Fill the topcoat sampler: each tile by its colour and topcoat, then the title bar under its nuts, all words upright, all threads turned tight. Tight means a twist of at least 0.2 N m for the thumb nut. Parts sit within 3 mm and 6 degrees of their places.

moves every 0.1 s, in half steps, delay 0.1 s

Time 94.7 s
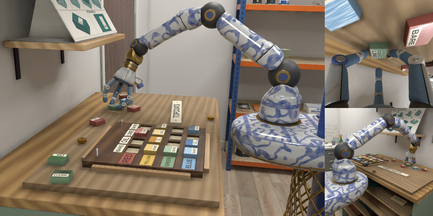C517 R448592577460585466523474406054t500465647i531518647m470517647e544504574

hold
Rt500503500i497498500m503498500
Rt500505500i495497500m505497500
Rm505497500
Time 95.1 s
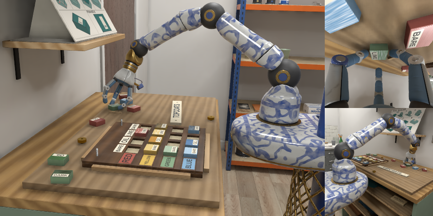C517 R448593577460585466523474406054t500465647i530518647m470517647e543505574

Rt500505500i495497500m505497500
Rt500505500i496497500m504498500
Rt500503500i496498499m504498499
Rt500503499i495497498m505498498
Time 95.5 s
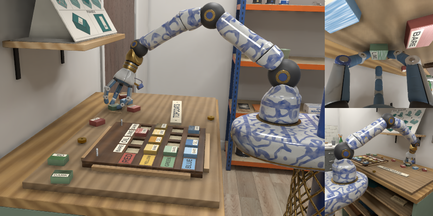C517 R448592577460585467523474406041t500471647i525515647m476513647e543505574

Rt500504499i494496498m505497498
hold
Ri496496499
hold
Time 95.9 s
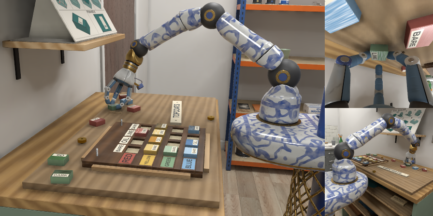C517 R448592577460585467523474406035t500472647i523515646m481511645e543505574

R500498500i497495499
R500490500
R502480499
R505462497500504500500
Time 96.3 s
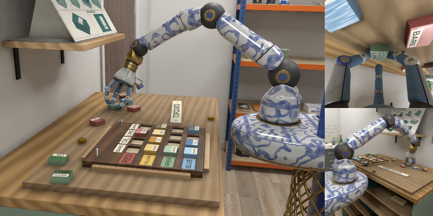C517 R448592577460585467523474406035t500472647i523515647m482510645e544504574

R508450490499510498500
R521456470501524497500
R538474449501540497500
R555488428501556497500
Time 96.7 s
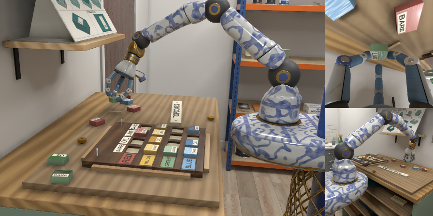C517 R451583574458586470514474405035t500472647i523515647m482510645e548497570

R566496415499568496500
R569500411499574496500i498495498
R567502413499574496500
R565500414499572496500e552480372
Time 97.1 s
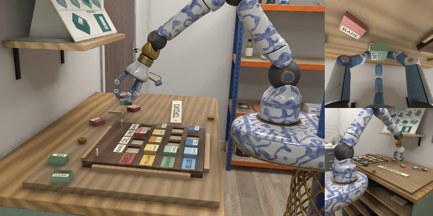C517 R463582557450586491468473409035t500472647i523514647m482510645e561483550

R562498416499570496500e551494375
R562500416499572496500e550508373
R564500412501576497500
R565496409502578499500
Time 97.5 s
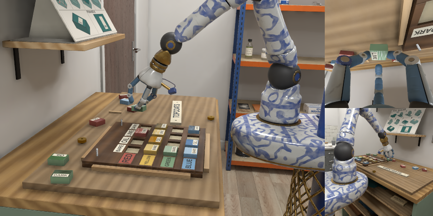C517 R478582540454588514426471439035t500472647i524514646m482510645e573480525

R564494408502578499500
R564496408500576500500
R564498408500576500500
R565498409500576500500
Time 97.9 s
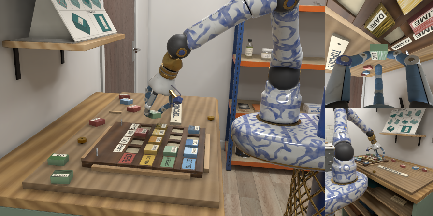C517 R492581521469588535405471489035t500472647i524514646m482510645e584489499

R565500409500576500500
R557500419500568500500
R547500433500556500500
R531506456500536500500
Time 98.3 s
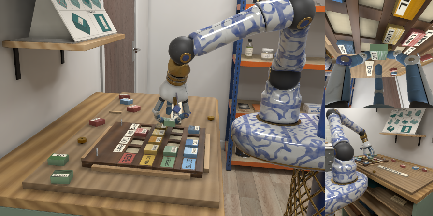C517 R506581502490589545413470540035t500472647i524514646m482510645e589500486

R516514477500518500500
R506518491501508497500e496520486
R502518496
R499512498
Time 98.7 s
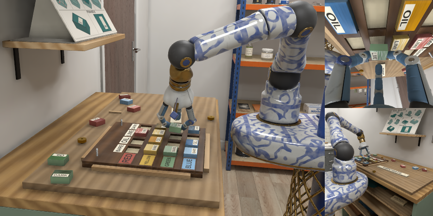C517 R511584496498589546422470555035t500472647i524514646m482510645e589505482

hold
hold
R500506500497500502500
R500512500496498501500
